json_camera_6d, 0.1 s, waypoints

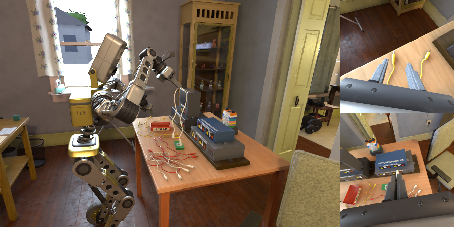R 41 -140 1016, 67 56 48, 38 29 -88, 3. L -181 -7 1774, 25 54 80, 91 15 -38, 44. Base. Camera 1409, 2 -95 -31
{"right": {"position": [0.041, -0.140, 1.016], "rotation": [0.635, -0.772, 0.016, 0.379, 0.294, -0.877], "gripper": 0.003}, "left": {"position": [-0.181, -0.007, 1.774], "rotation": [0.326, -0.828, 0.456, 0.912, 0.148, -0.382], "gripper": 0.044}, "base": [0.000, 0.000, 0.000]}

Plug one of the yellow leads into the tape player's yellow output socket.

{"right": {"position": [0.040, -0.141, 1.015], "rotation": [0.635, -0.772, 0.016, 0.380, 0.294, -0.877], "gripper": 0.004}, "left": {"position": [-0.179, -0.011, 1.801], "rotation": [0.178, -0.879, 0.442, 0.974, 0.092, -0.209], "gripper": 0.047}, "base": [0.000, 0.000, 0.001]}
